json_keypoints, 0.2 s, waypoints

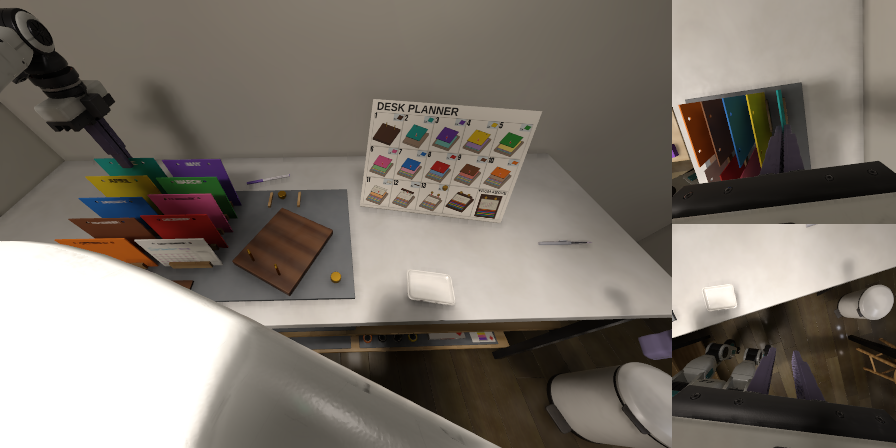R 350 -320 1031, 0 0 -100, 0 -100 0, 30. L 370 719 979, 0 1 -100, 90 43 0, 2. Base. Head 24 52. Camera 139 31 1343, 57 25 -78, 41 -91 0
{"right": {"points": [349.8, -319.5, 1151.2, 350.0, -294.6, 1031.2, 350.0, -344.6, 1031.2]}, "left": {"points": [370.3, 717.6, 1099.4, 380.3, 723.4, 979.4, 360.0, 713.7, 979.4]}, "base": [0.0, 0.0, 0.000], "head": [0.420, 0.900]}

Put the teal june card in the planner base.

{"left": {"points": [370.3, 717.6, 1109.4, 379.2, 722.8, 989.4, 361.1, 714.2, 989.4]}}
